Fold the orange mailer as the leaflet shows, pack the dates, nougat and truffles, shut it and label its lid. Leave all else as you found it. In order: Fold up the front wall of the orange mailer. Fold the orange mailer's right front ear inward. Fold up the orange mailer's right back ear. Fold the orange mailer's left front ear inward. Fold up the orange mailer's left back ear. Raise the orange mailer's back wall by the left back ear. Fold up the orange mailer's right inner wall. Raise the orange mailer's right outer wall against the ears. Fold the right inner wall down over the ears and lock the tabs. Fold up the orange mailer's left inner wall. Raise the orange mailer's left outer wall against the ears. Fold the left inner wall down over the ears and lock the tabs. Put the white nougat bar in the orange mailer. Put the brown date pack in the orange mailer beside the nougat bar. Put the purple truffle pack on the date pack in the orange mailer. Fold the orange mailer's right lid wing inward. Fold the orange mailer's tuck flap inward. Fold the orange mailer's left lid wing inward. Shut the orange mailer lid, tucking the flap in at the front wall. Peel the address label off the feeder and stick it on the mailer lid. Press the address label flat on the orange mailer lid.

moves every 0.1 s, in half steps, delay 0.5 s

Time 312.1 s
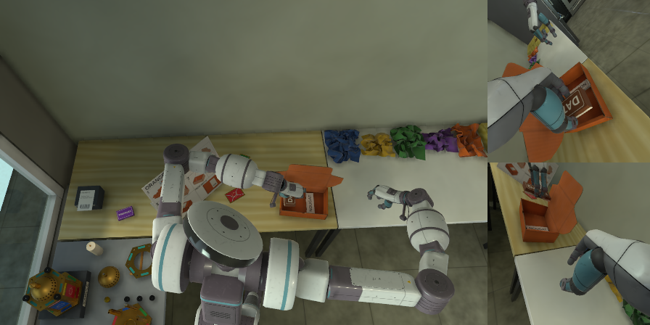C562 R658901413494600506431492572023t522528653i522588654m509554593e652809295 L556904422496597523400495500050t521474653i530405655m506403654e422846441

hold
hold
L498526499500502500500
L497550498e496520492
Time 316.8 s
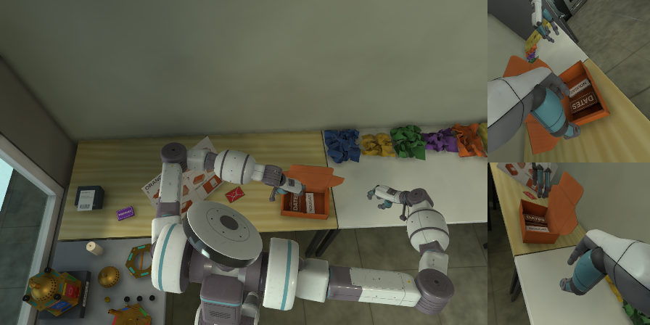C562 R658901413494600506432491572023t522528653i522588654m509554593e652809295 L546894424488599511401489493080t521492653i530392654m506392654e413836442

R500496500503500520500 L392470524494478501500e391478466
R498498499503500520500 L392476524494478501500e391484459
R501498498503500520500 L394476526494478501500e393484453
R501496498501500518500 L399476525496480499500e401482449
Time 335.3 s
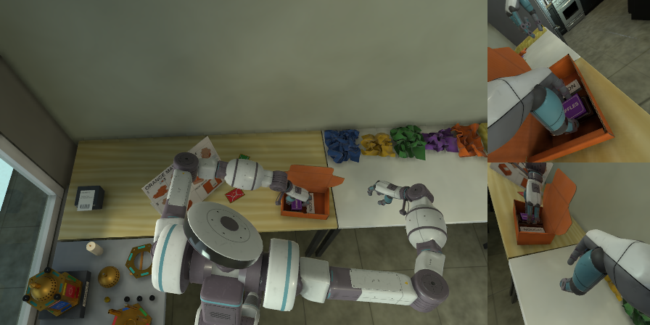C562 R659899423492600503435493576023t522528653i522588654m509554593e653811303 L565930423500600502400500505052t522481653i530408655m506409655e428855438

R505486581492514504500e486498582 L500462500t499503500i500494500m500495500
R503484582492514504500e483500580 L500456500t500499500
R503484582494512505500 L497444500t500493500i500506500m500505500
R505486581492512504500 L492428497502498501500t500490500i500510500m500508500
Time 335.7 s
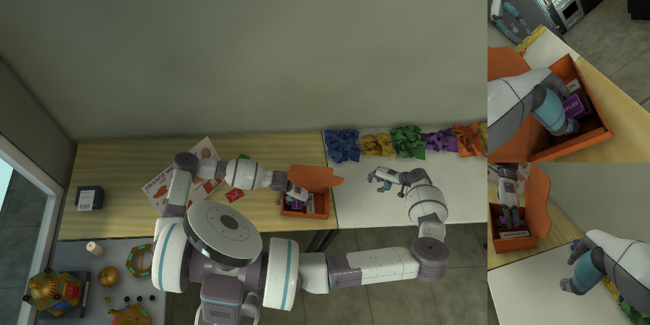C562 R659895439488599497442495581023t522528653i522588654m509554593e652799325 L565930424500600502400500505056t522483653i530406655m505406654e427855437

R505484564495510504500 L479420502503490500500t500488500i500512500m500511500
R502492531 L454436501500478500500t500489500i500511500m500511500
L436456502497470500500t500490500i500506500m500511500e433486500
R500496497 L430462500497468500500t500491500i500506500m500505500e428490496
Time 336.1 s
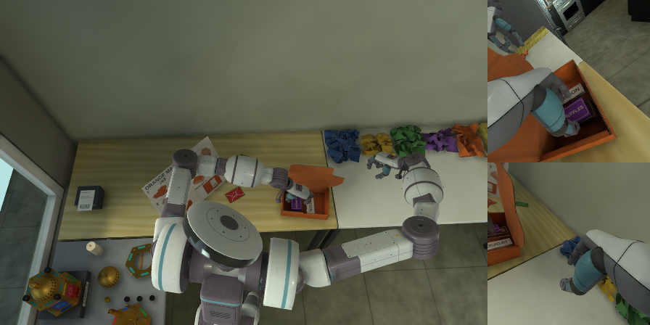C562 R660892456483598492450498586023t522528653i522588654m509554593e648799343 L565921423500600502400500505062t522484653i530401655m505402654e427850439

L429468502497470500500t500497500i500505500m500504500e429494492
L429472502496470499500t500497500e431498489
L446476505497476500500t500498499i500503499
L473488502499486502500t500492498i500506498m500503499
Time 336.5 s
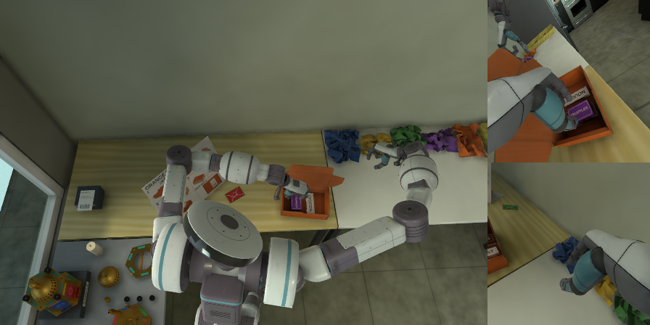C562 R660891465481598490454500589023t522528653i522588654m509554593e645799353 L557907424500600502400500492035t522470653i530415655m505416654e418844441

Lt500499500i500500499m501500500
Lt500498500i500501500m500501500
Lt500496499i500503499m500502499
Lt500502501i500498501m500499501
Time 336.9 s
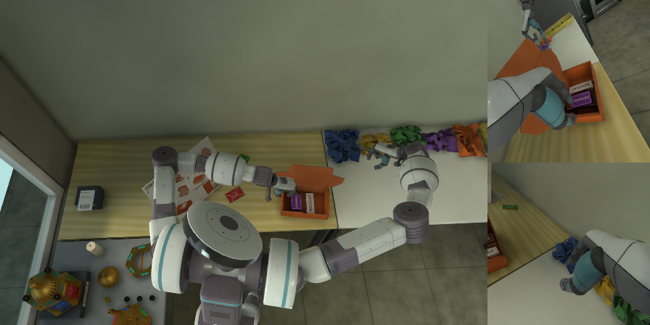C562 R660890464481598491454500589023t522528653i522588654m509554593e645798352 L543901424501600500404501472025t522465653i530420655m506419654e404844439

Lm500499501
R497498500 L498500499m500498501
hold
hold
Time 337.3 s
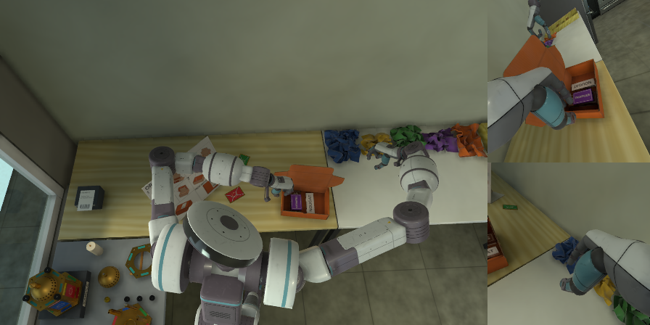C562 R660890464481598491454500589023t522528653i522588654m509554593e645798352 L542900424500600500405500470019t522461652i530423654m506421654e404843439

L500500500
hold
hold
Rt500496501i500506502m499500505
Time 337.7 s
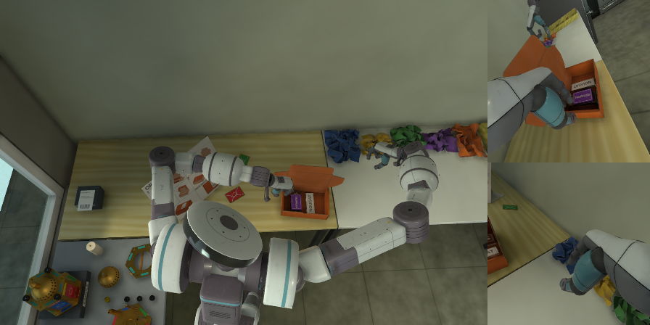C562 R660890464481598491454500589023t522528653i522588654m509554593e645798352 L542900424500600500405500470024t522464654i530420655m506420655e404843439

Rt499483502i500516502m498505525
Rt499469501i501531501m497531551
Rt500466499i505530499m498558553
Rt501475496i504523496m499568534
Ri506512497
Rm500523501
Rt500498500
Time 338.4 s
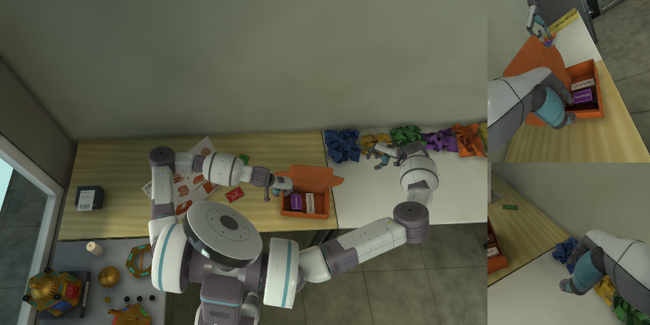C562 R660890464481598491454500589040t521518655i522600657m507555609e645798352 L542900424500600500405500470024t522464654i530420655m506420655e404843439

Ri501500500
hold
B498497499
B493493497
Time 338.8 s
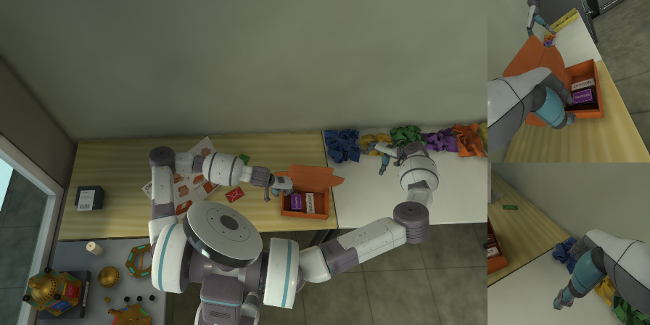C562 R660890464481598491454500589119t522488652i528629654m506625655e645798352 L542900424500600500405500470024t522464654i530420655m506420655e404843439

B487487494
B482481492
B477476490
B473471488
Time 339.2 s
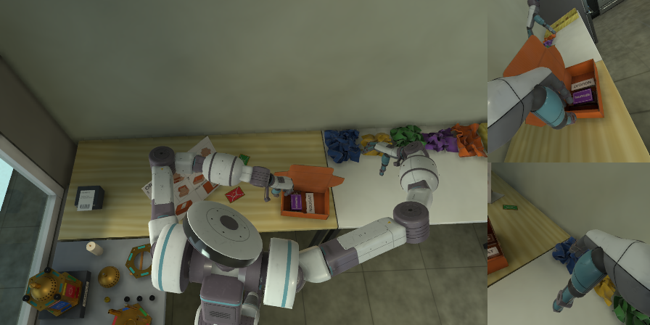C562 R660890464481598491454500589119t522486652i530630653m506630655e645798352 L542900424500600500405500470024t522464654i530420655m506420655e404843438

B469468486
B467465485
B465464485
B464463484
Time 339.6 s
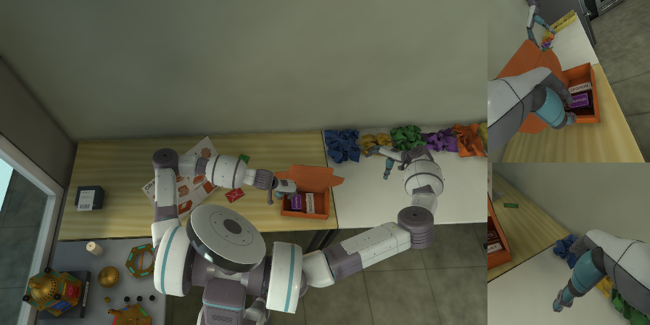C562 R667890455481598491455500589119t522486652i530630653m506630655e652798340 L549900417500600500404500471024t522464654i530420655m506420655e413843432

B464463484
B466464484
B468466485
B470469487
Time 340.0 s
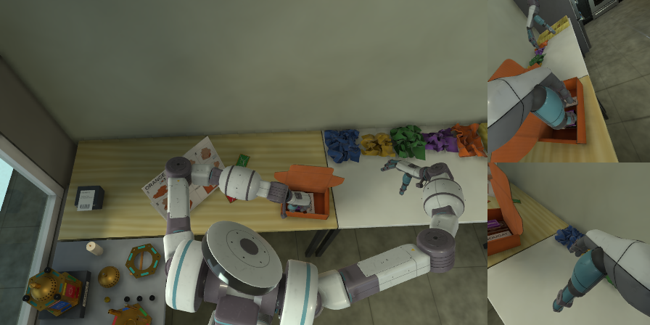C562 R685890432481598492459500591119t522486652i530630653m506630655e665798317 L565900399500600500403500475024t522464654i530420655m506420655e430843419

B473473488
B478477490
B483482492
B488487495
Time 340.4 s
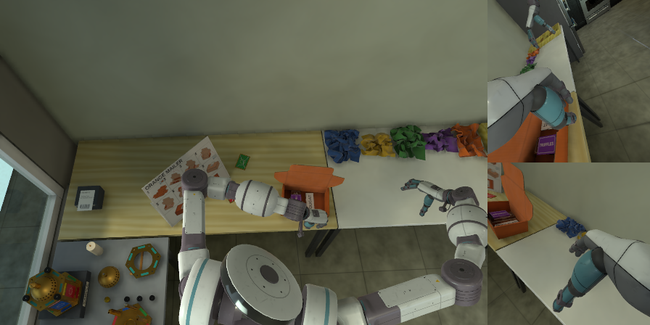C562 R703890405480598493463499593119t522486652i530630653m506630655e678798292 L582900377500600500402500480024t522464654i530420655m506420655e448843405

B493493497
hold
hold
R498498503
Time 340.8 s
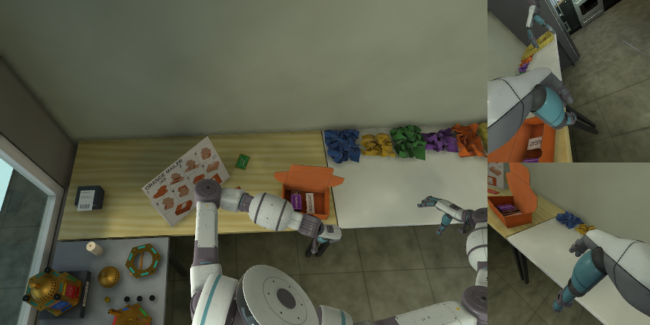C562 R716890385480598494466499594119t522486652i530630653m506630655e686798275 L594900361499600500401500483024t522464654i530420655m506420655e459843395

hold
hold
hold
R500500500
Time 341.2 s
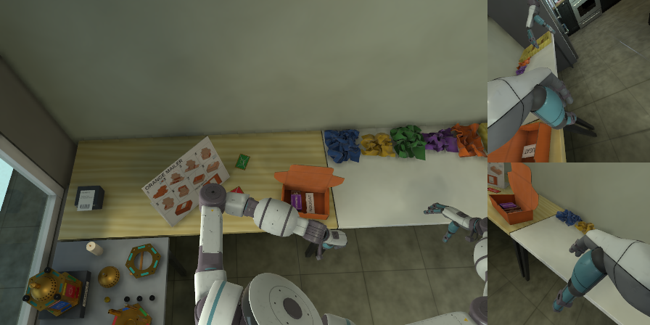C562 R719890381480598494467499594119t522486652i530630653m506630655e687798272 L596900358499600500401500484024t522464654i530420655m506420655e461843393

hold
hold
hold
hold
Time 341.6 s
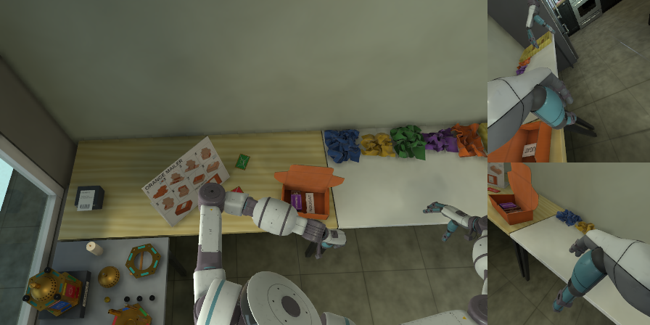C562 R718890381480598493467500594119t522486652i530630653m506630655e687798272 L596900358500600500401500484024t522464654i530420655m506420655e461843393

hold
hold
hold
hold
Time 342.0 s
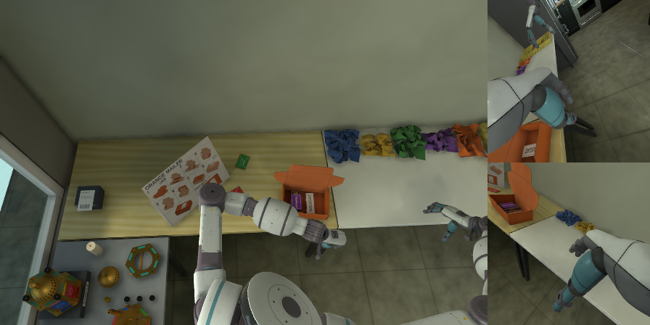C562 R718890381480598493467500594119t522486652i530630653m506630655e687798272 L596900358500600500401500484024t522464654i530420655m506420655e461843393

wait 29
Rt500507501i500493501m500497500 L485502516501486498500t500499500i500501500m500501500
Rt500511501i500489501m500494500 L471502533504472495500
Rt500513501i500488501m500491500 L461504539505464496500
Rt500511500i500490500m500489500 L461504539505464496500
Rt499511500i500490500m500489500 L464506538505464496500
